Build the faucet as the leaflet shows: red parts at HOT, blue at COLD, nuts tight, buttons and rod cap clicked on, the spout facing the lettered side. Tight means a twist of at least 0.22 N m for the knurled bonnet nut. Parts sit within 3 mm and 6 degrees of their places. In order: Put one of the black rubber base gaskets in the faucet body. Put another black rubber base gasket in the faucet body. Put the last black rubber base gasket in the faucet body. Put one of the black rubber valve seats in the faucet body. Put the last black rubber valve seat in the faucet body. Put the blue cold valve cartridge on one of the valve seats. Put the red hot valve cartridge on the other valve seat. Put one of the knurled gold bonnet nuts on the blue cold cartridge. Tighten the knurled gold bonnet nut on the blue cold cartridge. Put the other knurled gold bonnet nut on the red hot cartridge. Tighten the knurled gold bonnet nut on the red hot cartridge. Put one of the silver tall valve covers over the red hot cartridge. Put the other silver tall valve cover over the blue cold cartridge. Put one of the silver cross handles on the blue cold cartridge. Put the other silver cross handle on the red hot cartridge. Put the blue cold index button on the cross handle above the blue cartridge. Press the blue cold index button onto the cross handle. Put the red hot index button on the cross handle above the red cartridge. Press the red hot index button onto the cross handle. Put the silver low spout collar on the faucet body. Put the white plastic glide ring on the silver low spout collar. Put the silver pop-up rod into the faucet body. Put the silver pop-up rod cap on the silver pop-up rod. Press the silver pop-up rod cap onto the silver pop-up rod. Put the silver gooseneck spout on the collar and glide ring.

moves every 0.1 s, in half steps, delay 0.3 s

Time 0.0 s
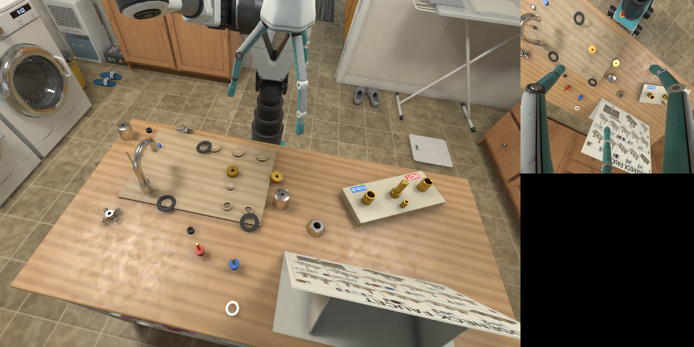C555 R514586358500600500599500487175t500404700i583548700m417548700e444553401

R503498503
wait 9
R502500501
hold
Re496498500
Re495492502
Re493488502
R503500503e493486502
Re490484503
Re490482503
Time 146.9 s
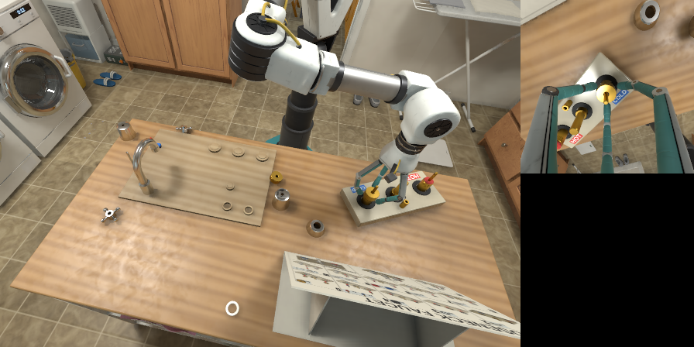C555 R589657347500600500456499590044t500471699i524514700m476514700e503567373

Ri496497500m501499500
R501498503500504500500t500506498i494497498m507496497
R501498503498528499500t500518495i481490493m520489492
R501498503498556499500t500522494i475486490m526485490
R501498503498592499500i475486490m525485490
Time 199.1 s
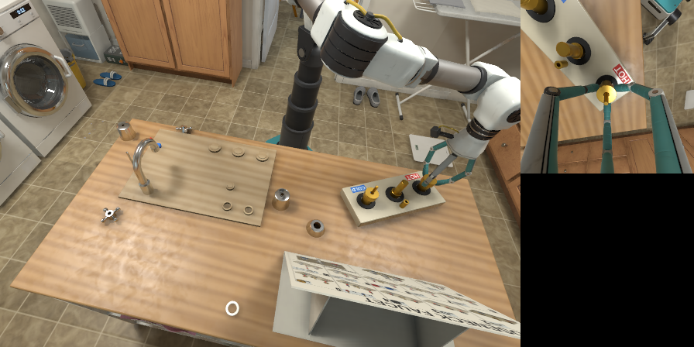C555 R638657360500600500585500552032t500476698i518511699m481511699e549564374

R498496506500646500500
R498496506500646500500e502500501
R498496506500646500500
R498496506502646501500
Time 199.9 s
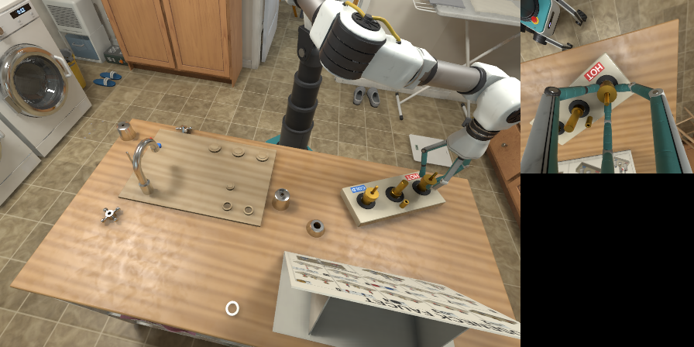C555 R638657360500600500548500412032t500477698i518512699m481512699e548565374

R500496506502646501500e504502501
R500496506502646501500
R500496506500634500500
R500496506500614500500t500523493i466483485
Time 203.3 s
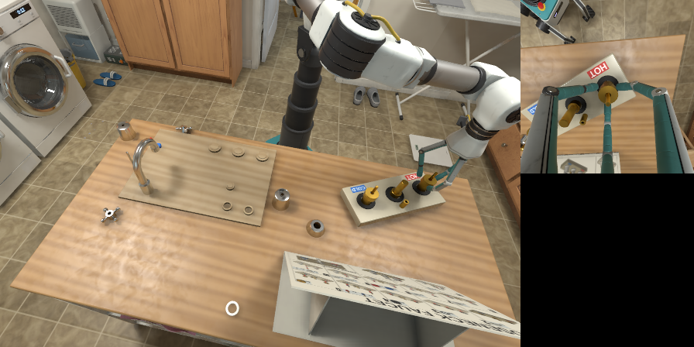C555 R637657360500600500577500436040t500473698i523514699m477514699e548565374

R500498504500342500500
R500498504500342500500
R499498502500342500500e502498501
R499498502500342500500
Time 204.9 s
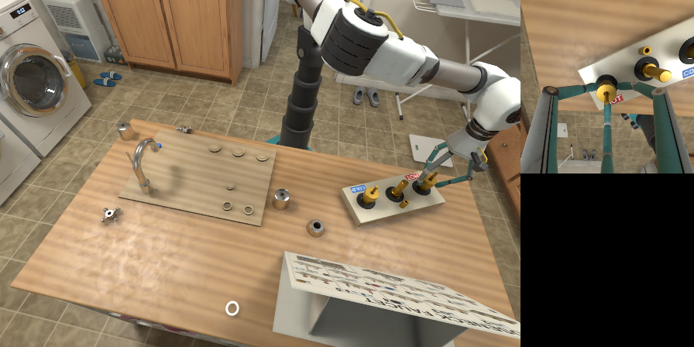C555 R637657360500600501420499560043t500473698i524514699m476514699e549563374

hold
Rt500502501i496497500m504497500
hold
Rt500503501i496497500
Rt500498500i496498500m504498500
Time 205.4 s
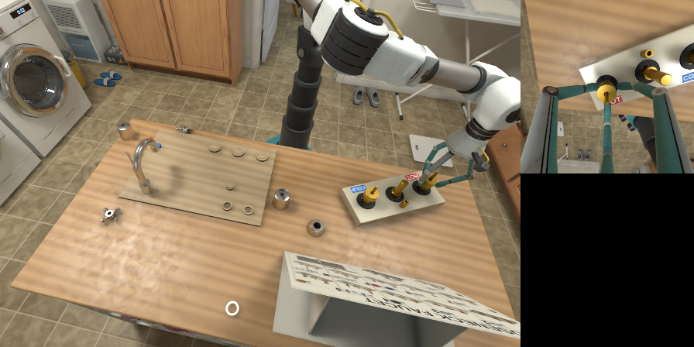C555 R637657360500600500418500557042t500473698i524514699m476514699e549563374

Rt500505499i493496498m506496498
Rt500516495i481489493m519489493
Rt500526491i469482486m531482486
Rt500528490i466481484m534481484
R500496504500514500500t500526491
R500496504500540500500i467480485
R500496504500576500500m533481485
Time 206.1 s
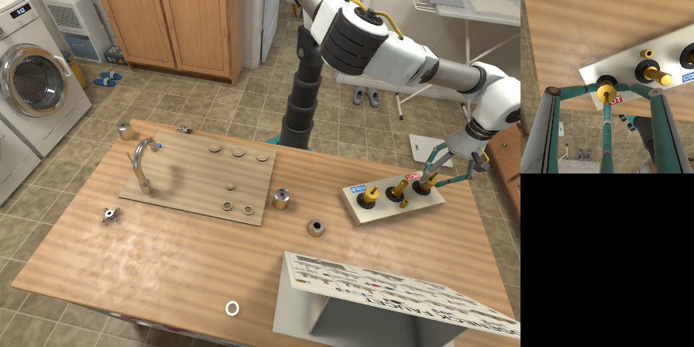C555 R637658360500600500418500557033t500476699i519511699m481511699e549563374

R499496504500610500500i466481485e498504499
R499496504500636500500
R499496504500648500500e504500500
R499496504500652500500
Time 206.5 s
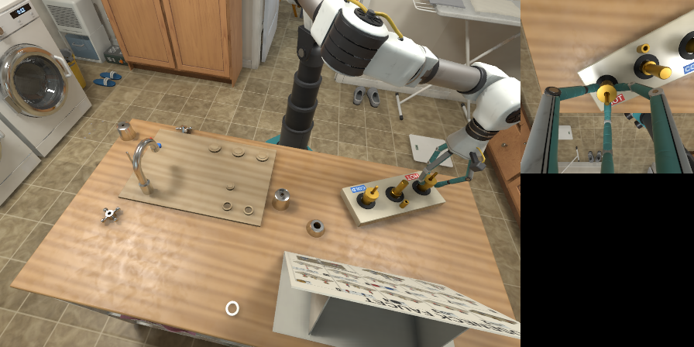C555 R637658360500600500429500571032t500476698i519511699m482511698e549563374

R499496504500654500500
R499496504500654500500e500502500
R499496504500654500500
R499496504499654502500
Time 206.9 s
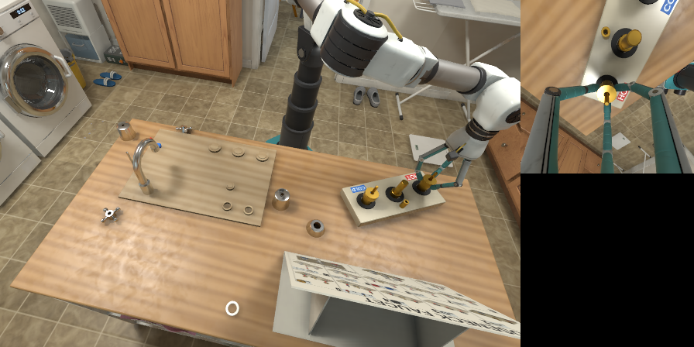C555 R638658360500600500498500600032t500476698i519511699m482511699e549563374

R498496506499654502500e504504501
R498496506500654500500
R498496506500654500500e500500500
R498496506500654500500
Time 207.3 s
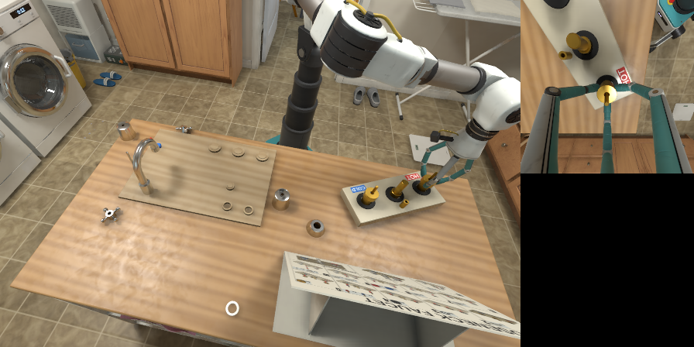C555 R638658360500600500574500567032t500477698i519511699m481511699e548564374

R498496506502654501500
R498496506502654501500e502504501
R498496506500654500500
R498496506500654500500
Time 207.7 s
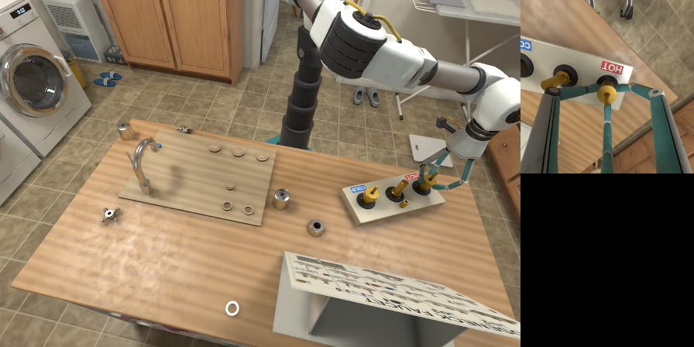C555 R638658360500600500599500489032t500477698i519512699m481512699e548564374

R499496508499654502500e504504501
R500496506500654500500i466481485e502502501
R500496506500654500500
R500496506500644500500t500523493i464483485m532478485
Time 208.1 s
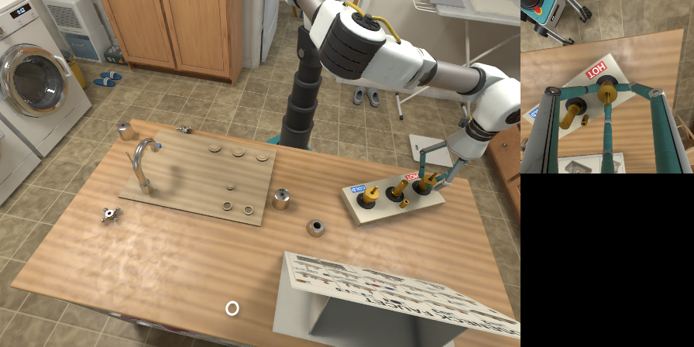C555 R637658360500600500557500418032t500477698i519512699m482512699e548565374

R500496506500624500500e502504501
R502496505500598500500t500524492i461487484m527475485
R502496505500574500500i459490484m524473486
R503496503500554500500i457493484m522470486
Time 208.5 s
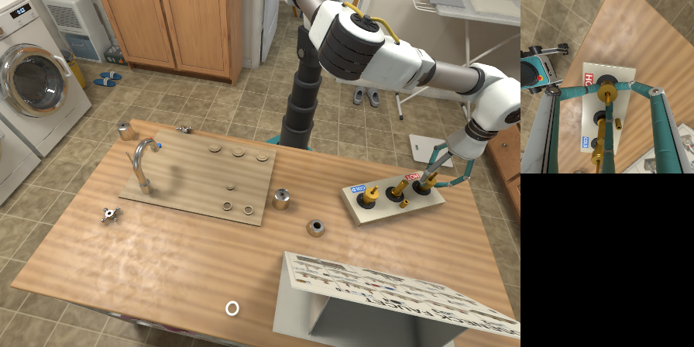C555 R637658360500600500477500403032t500477698i522509699m485514698e548565374

R503496503500538500500i457494484m522469486
R501496503500526500500i456495484m521467486
Ri455496483m521466485
Ri455497483m520465485
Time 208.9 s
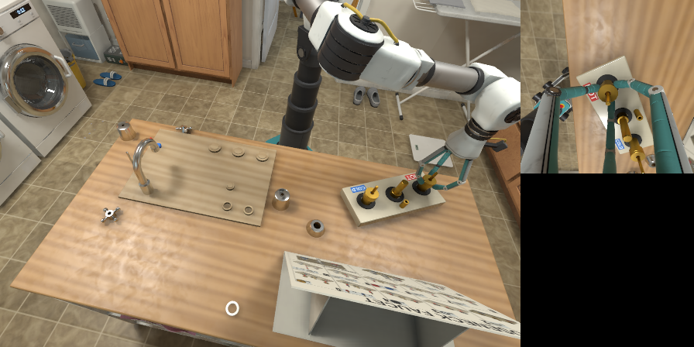C555 R637658360500600500435500424033t500478698i524506699m488517698e548566374

Rt501524492i454498483m520464485
hold
Rt501524493i453500483m519463485
Rt501518495i465494488m519475489
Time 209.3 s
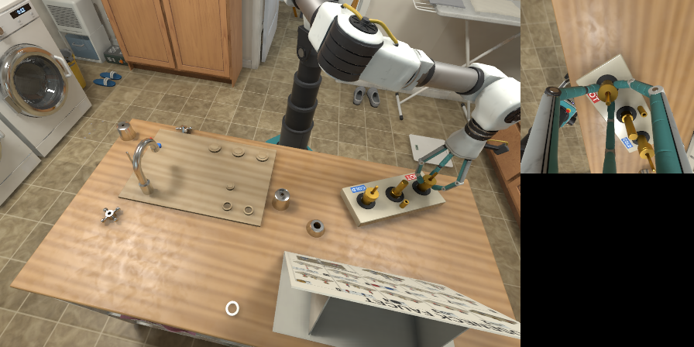C555 R637658360500600500428500430033t500477698i524507699m488517698e548566374

R501494503t500506498i488499497m506491497
R500492504t500499500i501500500m500501500
R501490503t500499500i501501500m499500500
R501488503t500498500i501502500m498500500
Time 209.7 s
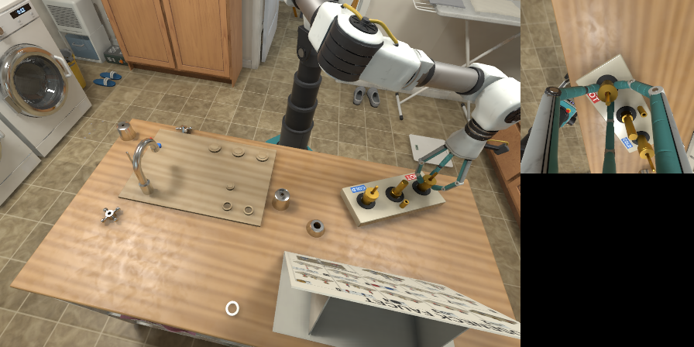C555 R637658360500600500428500430033t500477698i523507699m487516698e548566374

Rt500498500i501502500m498500500
R500492504t500494500i504504500m493501500
Rt500493501i504506500m487501500
Ri503506500m489499501
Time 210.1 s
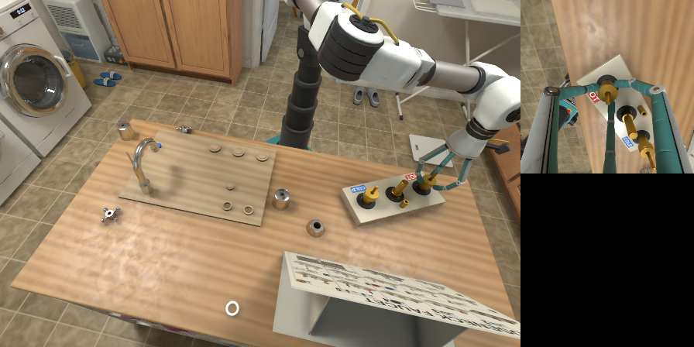C555 R637657360500600500427500431038t500475698i526508699m485519699e548566374

Ri501505500
R499498502m498498500
hold
Rt500499500m499499500
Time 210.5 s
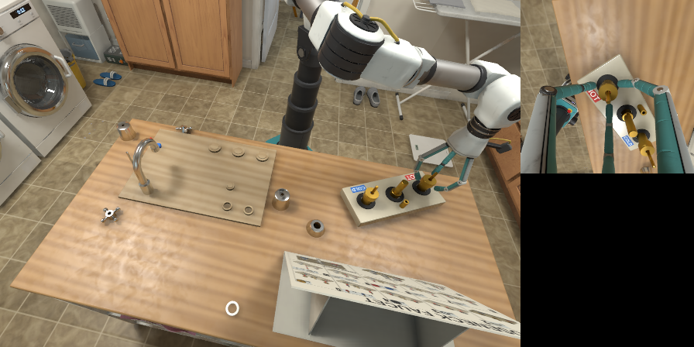C555 R637656360500600500427500432052t500468699i529514700m474519699e548565374

Ri499500500
R499494504t500497500i501501500m498501500
R492476505
R477458510
R442448516500498500500m499500500e436468484
R409452525500496500500e405466481
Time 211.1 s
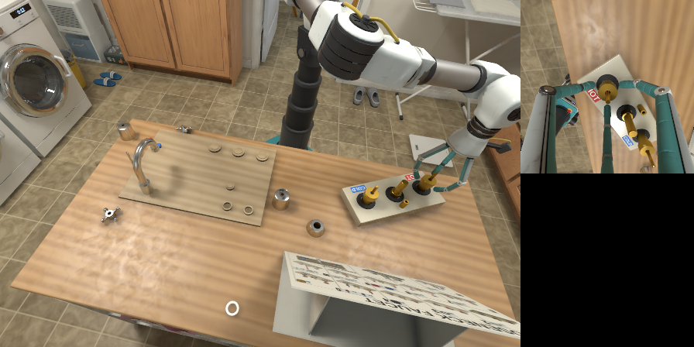C555 R637656360500600500427500432055t500466699i529516700m471517699e548565374

R382458529
R368464531502494501500
R363468527
R362474520501494503500
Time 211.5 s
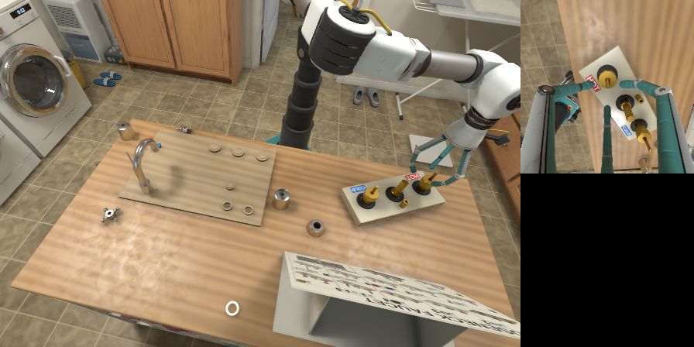C555 R630650362500600500428500431058t500465699i530517700m470518699e539561372

R362482509501494503500
R361490498e362492520
R362498486502494501500e368494526
R361504477e367498535
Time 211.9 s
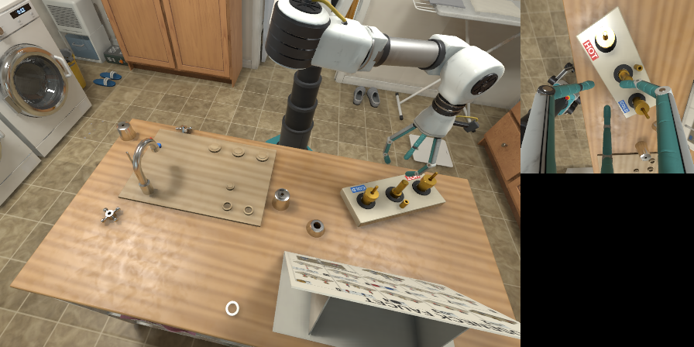C555 R609645366501600500430500429058t500465699i530517700m470518699e517558371

R363510471500494500500e375502540
R365512467499494502500
R365512465499494502500
R365512465499494502500
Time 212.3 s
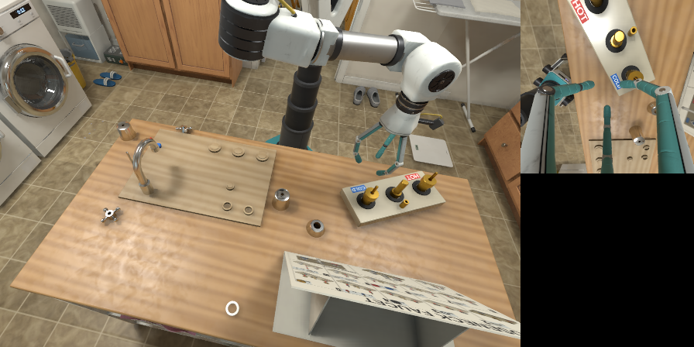C555 R586644364501600500432500427058t500465699i530517700m470518699e496557375

R364512465501494503500
R364512465499494502500
R364512465499494502500
R365514467500494500500
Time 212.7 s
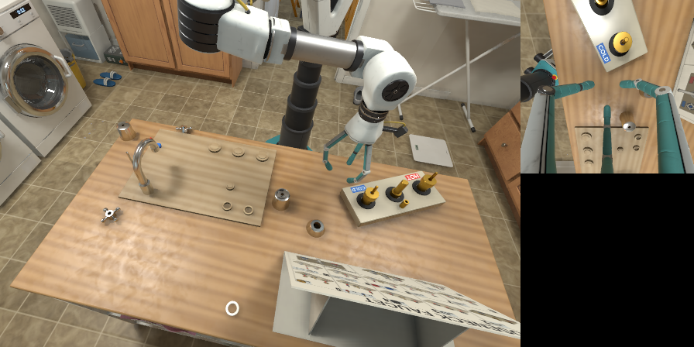C555 R564646359501600500434500425058t500465699i530517700m470518699e477558383

R371520468
R385526471500496500500
R418538479
R452542490499498502500
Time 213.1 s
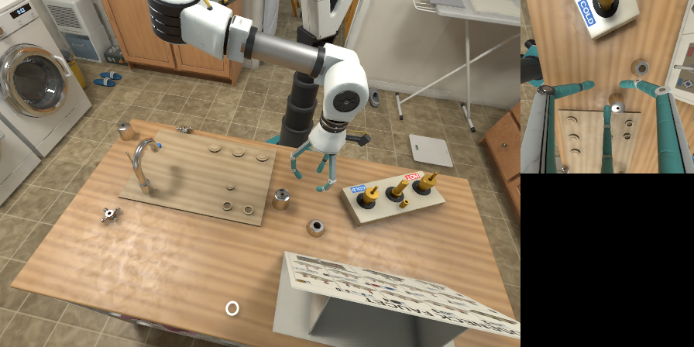C555 R542649353500600500437500422058t500465699i530517700m470518699e461560393

R480534497
hold
hold
hold
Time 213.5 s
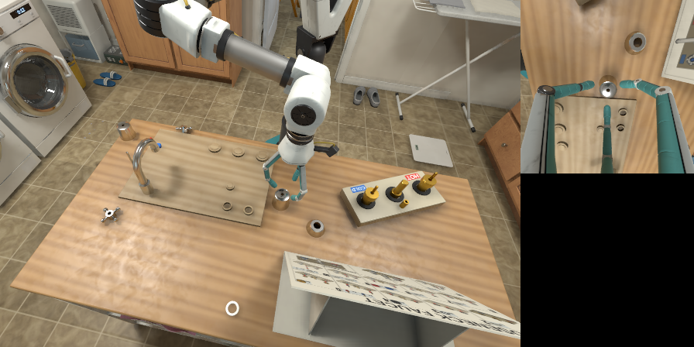C555 R527654349501600501438501421058t500465699i530517700m470518699e454561400

hold
R496518505
R492538505
R492550505
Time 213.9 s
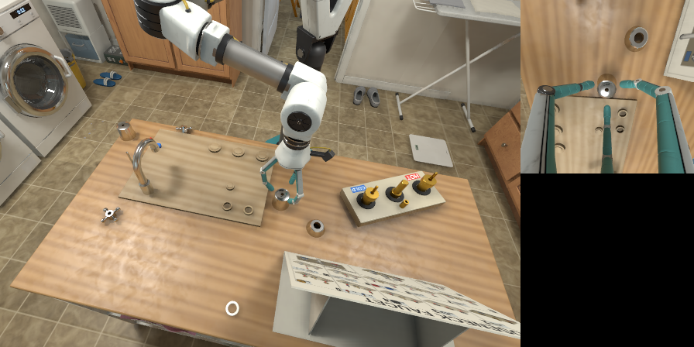C555 R526657348500600500439500421058t500465699i530517700m470518699e454561400

R495546502e505500493
R499530502
hold
hold
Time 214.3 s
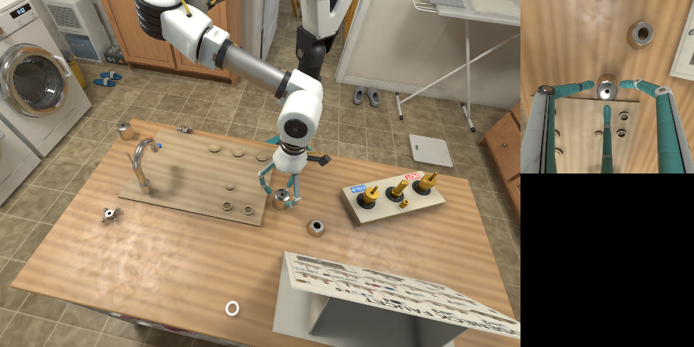C555 R525663349500600500439500421058t500465699i530517700m470518699e454562400

hold
hold
hold
Rt500502500i497499500m502499500
Rt500504500i495498500m504498500
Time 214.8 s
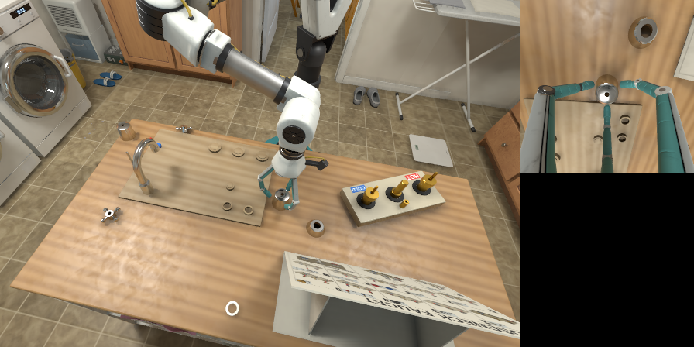C555 R525666348500600500439500421058t500465699i530517700m470518699e455561399

hold
Rt500504500i496497500m504498500
Rt500504500i496497500m504498500
Rt500504500i496497500m504498500
Rt500499500i499500500m504498500
R501494503t500500501i499499499m500499500
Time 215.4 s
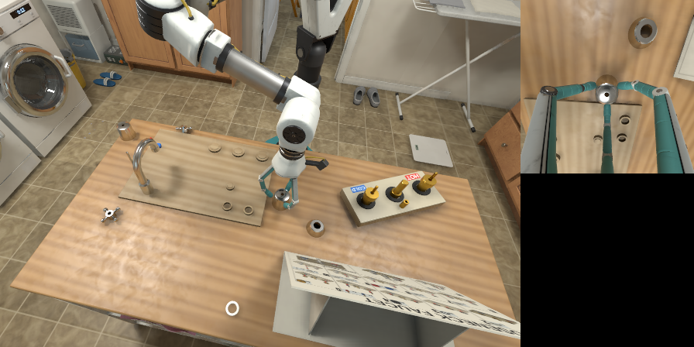C555 R525666348500600500439500421047t500469699i525515700m474515699e455561399

R501490503t500507499i491494497m507495498
R501482503t500514497i483490495m515491495
R501474503t500518495i478487493m522488493
R501462503
R500456504
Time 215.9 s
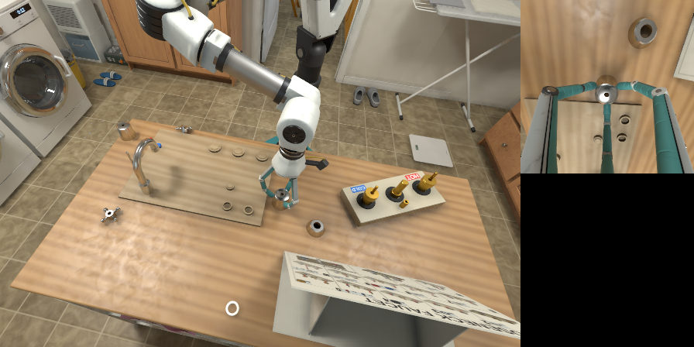C555 R525666348500600500439500421044t500470700i524514699m476513699e455561399

R500462504t500515496
hold
hold
hold
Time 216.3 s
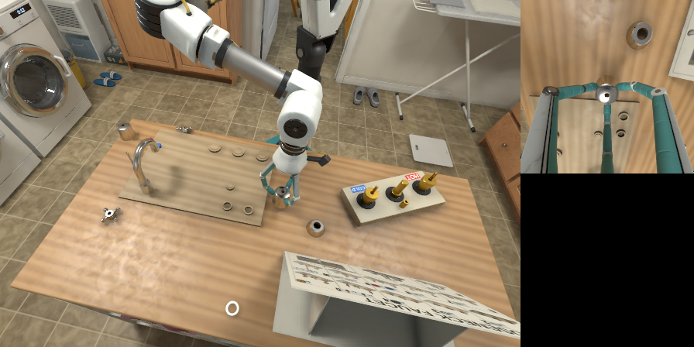C555 R525661348500600500439500421041t500472699i523513699m478513699e454561400

hold
R520484510500498500500
R545472517500494500500
R581464529500490500500
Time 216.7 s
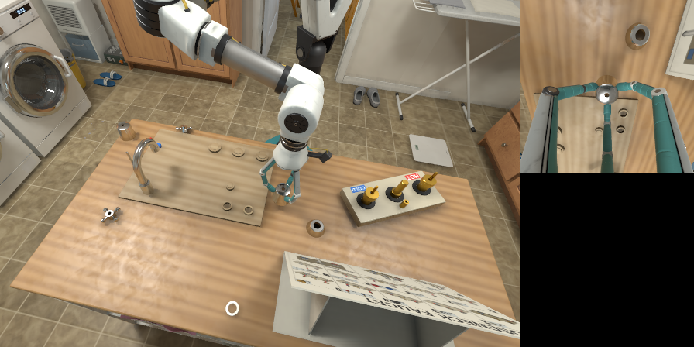C555 R525659349500600500439500421041t500472699i523513699m478513699e453560401

R611462540499488502500
R630462546499486502500
R640464549500486500500i478488493
R642464548500484500500e589492436
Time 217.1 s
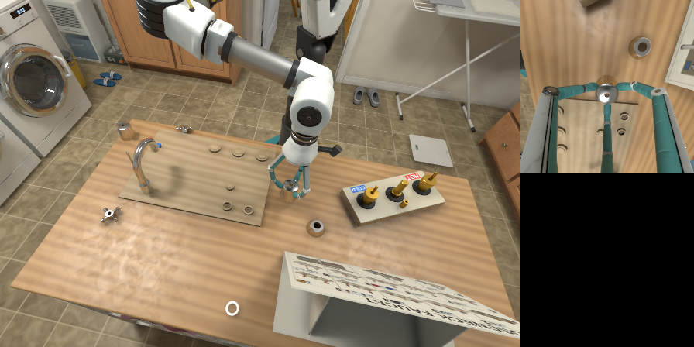C555 R532655351500600500441500419041t500472699i523513699m478513699e455560399

R643464546500484500500e595484436
R644462543500484500500
R645464536500484500500
R647462529500484500500
